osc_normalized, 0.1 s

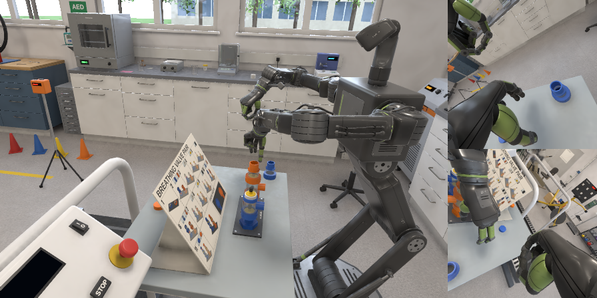R 422 -260 249, 1 -1 -100, 90 43 1, 0, tips 18 41 103, 21 52 106, 7 45 60, -10 44 54, -22 43 49. L 409 -111 148, 0 2 -100, -15 99 2, 74, tips 15 -2 125, 23 -91 126, 6 -91 125, -10 -41 66, -22 -39 60. Base. Camera 648 983 692, -8 -90 -43, -100 8 3

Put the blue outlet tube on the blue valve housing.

[0.000, 0.000, 0.000, 0.000, 0.000, 0.000, 0.99, 0.000, 0.000, 0.000, 0.000, 0.000, 0.000, 0.000, -0.003, 0.020, 0.001, -0.008, 0.015, 0.001, -0.010, 0.014, -0.081, -0.060, -0.072, 0.001, -0.004, 0.156, -0.53, 0.000, 0.000, 0.000, 0.000, 0.000, 0.000, 0.000, 0.000, 0.000, 0.000, 0.000, 0.000, 0.000, 0.000, 0.000, 0.000, 0.000, 0.000]
